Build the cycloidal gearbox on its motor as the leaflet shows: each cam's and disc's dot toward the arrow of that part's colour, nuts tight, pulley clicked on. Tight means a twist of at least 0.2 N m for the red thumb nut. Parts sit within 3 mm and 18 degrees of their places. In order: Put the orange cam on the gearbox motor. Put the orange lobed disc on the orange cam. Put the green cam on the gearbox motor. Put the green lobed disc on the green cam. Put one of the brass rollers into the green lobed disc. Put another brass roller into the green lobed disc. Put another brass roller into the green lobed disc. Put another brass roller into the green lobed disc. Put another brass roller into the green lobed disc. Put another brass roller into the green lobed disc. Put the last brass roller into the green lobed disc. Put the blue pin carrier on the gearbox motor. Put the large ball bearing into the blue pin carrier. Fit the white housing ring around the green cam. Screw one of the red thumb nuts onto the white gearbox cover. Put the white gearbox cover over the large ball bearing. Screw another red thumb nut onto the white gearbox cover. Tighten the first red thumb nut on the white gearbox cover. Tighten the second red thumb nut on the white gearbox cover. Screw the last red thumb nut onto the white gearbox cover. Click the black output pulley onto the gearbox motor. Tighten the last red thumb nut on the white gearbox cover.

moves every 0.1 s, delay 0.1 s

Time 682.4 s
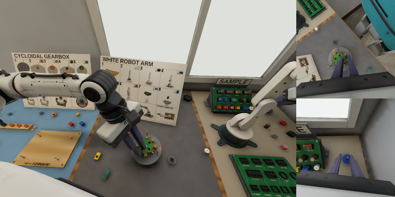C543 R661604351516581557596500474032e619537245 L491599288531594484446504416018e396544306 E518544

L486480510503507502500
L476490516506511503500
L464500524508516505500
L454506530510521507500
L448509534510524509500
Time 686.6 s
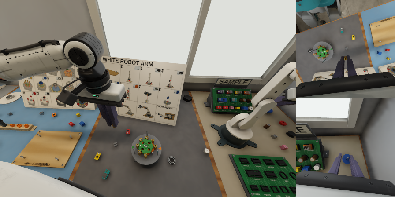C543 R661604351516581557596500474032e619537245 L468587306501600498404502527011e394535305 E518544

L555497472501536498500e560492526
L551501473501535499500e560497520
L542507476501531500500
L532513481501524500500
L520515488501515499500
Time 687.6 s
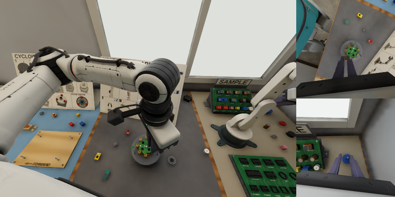C543 R661605351516581557596500474032e619538245 L502593288500600500455500589011e434536319 E518544

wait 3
L500507501
L500515501501500500500
L500518500502500500500
L501516499
L500513499
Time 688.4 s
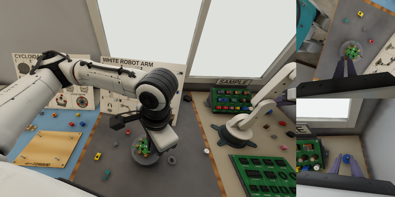C543 R661605351516581557596500474032e619538245 L502598288500600502454498589011e434539319 E518544

L500509500
L500505500
hold
L500500500
hold
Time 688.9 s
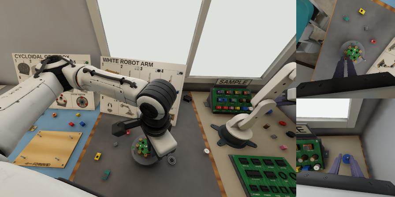C543 R661605351516581557596500474032e619538245 L502602288500600502454498589011e434541319 E518544

hold
L500502500
L500505500
L500507500
L500506500
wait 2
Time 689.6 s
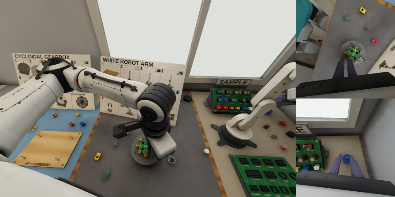C543 R661605351516581557596500474032e619538245 L502605288500600502454498589011e434543319 E518544

hold
L500500501501500502500
L499500501502500503510
L499500501502500502507
L499500501501500501500
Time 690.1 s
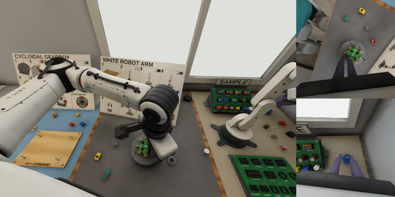C543 R661605351516581557596500474032e619538245 L502605288497600504455495589011e436542319 E518544

L500500500
hold
hold
hold
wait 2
R505500503
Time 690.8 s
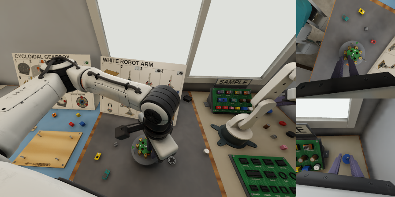C543 R661605351516581557596500474032e619538245 L502605288497600504455495589018e437542319 E518544

R509501506
R507507506
R506512504
R504516502
R502518500
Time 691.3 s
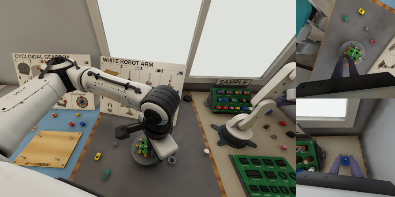C543 R665608353515581557596500474032e614541252 L502605288497600504455495589018e437542319 E518544

R500515500
R500510501500500500467
R500505500
hold
R501500500
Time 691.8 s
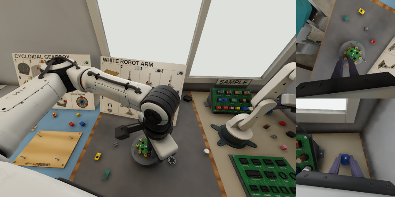C543 R665614353515581557597500474025e612546255 L502605288497600504455495589018e437542319 E518544

hold
hold
hold
hold
R499492500 L500494500
R499483500 L500486500
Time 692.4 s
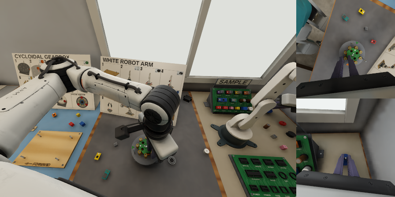C543 R665614353515581556597500474014e611546255 L501605288497600504455495589018e437542319 E518544

R499470496 L499477500500501500500
R496463492499499500500 L498472502500502500500
R490460482498497500500 L494477507500505500500
R482463472496495500500 L490485511499508500500
R475467462495493499500e521470453 L483492518498514501500
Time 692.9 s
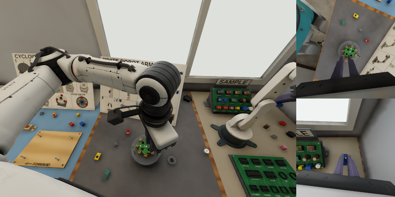C543 R662596347515582555597499476014e620535244 L500593290497600504460495591018e435536319 E518544

R469472454494491499500 L476498526498520500500
R464478449493490500500 L470502533498525499500
R461482448492489500500 L466503538499529500500e452501488
R459486449492489500500 L468502536499527500500
R457489450492488501500 L473501530499523500500
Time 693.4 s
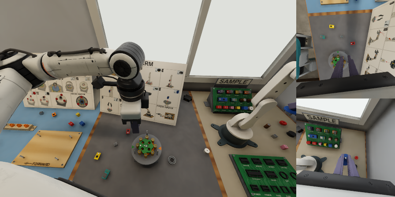C543 R643581322508587548600494494014e629523217 L485591307499600501502499600018e414536315 E518544

R453491453493487501500e502500467 L480502523499518500500
R450493457493486501500e501502472 L486501516500512500500
R446495461494486502500e500504480 L492501508501507500500
R442497465495486502500
R439497472496485502500 L500500500500500500500
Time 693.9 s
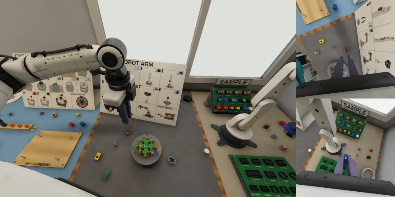C543 R616578298497592539598495518014e630526199 L476593316500600500527500596018e402538310 E518544

R436498478496484503500
R434500484497483503500 L500500501
R433502488498483503500
R432502493500483504500
R431502496501482505500e497484528
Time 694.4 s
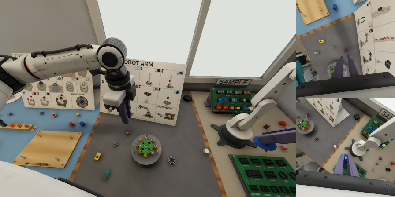C543 R580578288483593532589500546014e630525201 L476593316500600500526500596018e402538310 E518544

R431502499501482505500e495480534
R432502502502482505500
R431503505503481506500
R431503506503480506500
R431503507504480506500e479491553
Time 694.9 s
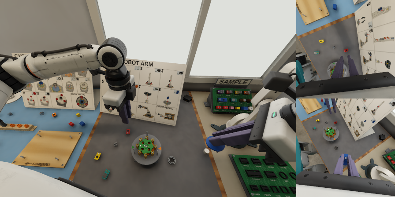C543 R543579288466590527568504573014e627516221 L476593316500600500526500596018e402537310 E518544

R431504508504479506500e475493553
R432505509504479506500e472500553
R433507510505479507500e469508551
R439509510505480507500e470513544
R449511509504483506500
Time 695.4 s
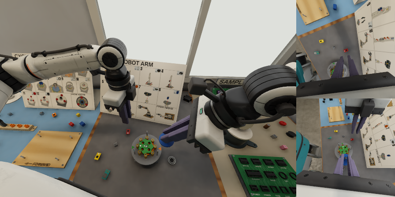C543 R508583292449585516534502594014e612514250 L476593316500600500526500596018e402537310 E518544

R464512506503488505500
R479513504503493503500
R490509502502497502500
hold
hold
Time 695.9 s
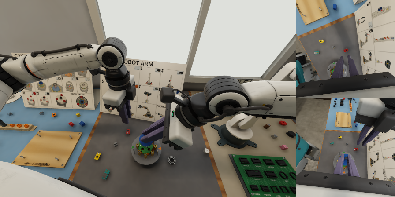C543 R494588295442581511519500598014e603521262 L476593316500600500526500596018e402537310 E518544

hold
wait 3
R500508500500499500500
R500515500
R500519500500499501500
R500519500
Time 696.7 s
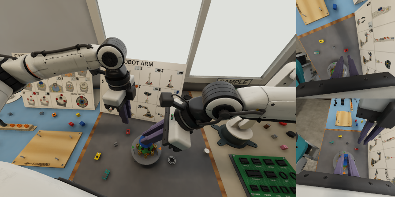C543 R494593295442581511518500598014e603523263 L476593316500600500526500596018e402537310 E518544

R500515500500499500500
R500511500
R500510500
R500510500
R500507500
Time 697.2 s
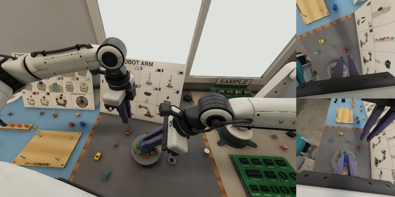C543 R494600295442581510517500599014e602528264 L476593316500600500526500596018e402537310 E518544

hold
hold
R501501500500500500510
R501501500500500500507
hold
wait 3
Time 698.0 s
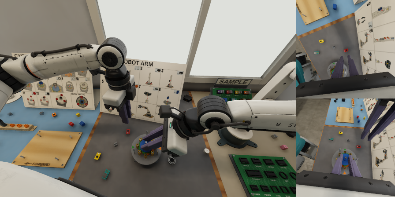C543 R494601295442581510517500599021e602529264 L476593316500600500526500596018e402537310 E518544

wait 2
R500492500
R500484500e501489498
R502478499501499500500e502486496
R506476497502497499540
R518480491504493498540
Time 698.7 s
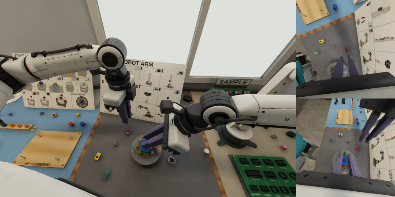C543 R494596295441580510516499599021e603525263 L476593316500600500526500596018e402538310 E518544

R530487486507488497540 L501499499500500500528
R543494480509484495540 L507497496501501500500
R552500475510481494540 L514494493
R557502473509481494540e533506450 L525489487502502499500
R559503472507484494523e529505445 L535485480502502498500
